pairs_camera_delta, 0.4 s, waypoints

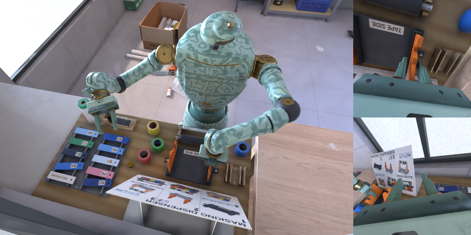R -267 42 819, 28 92 -28, -96 29 -1, 50. L 151 204 935, 3 57 82, 97 19 -16, 26. Base. Camera 956, -3 -57 -82

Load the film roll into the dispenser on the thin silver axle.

R: position x=+3 y=-4 z=+7 rotation rx=+0.3 ry=+0.2 rz=+1.1 | L: position x=+0 y=-4 z=-6 | base forward=+0 left=+0 turn_left=+0.0
